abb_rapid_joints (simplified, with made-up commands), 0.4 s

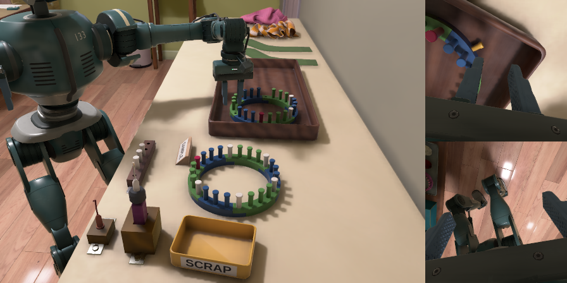R joints 120 66 -81 127 -57 110 -96, 294 -252 227, 0 0 -100, -28 -96 0, 110. L joints 89 69 -77 103 92 -103 1, 432 368 109, 0 1 -100, -54 -84 -1, 32. Torso joints 330. Base. Camera 1136 -317 554, -65 56 -52, 65 76 0
T_ROB_R: MoveAbsJ [120.2,65.7,-81.5,126.8,-56.9,110.0,-95.7], v10, fine, tool0;
T_ROB_R: g_MoveTo 110.0;
T_ROB_L: MoveAbsJ [89.5,69.3,-76.5,102.7,92.3,-102.9,1.1], v10, fine, tool0;
T_ROB_L: g_MoveTo 32.3;
Set_torso [329.7];
Set_base [0.0,0.0,0.0];

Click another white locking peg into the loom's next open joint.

T_ROB_R: MoveAbsJ [120.3,65.7,-81.4,126.8,-56.8,110.0,-95.7], v10, fine, tool0;
T_ROB_L: MoveAbsJ [90.7,59.5,-78.4,111.8,94.8,-101.2,16.4], v300, fine, tool0;
Set_base [0.2,-0.1,0.0];
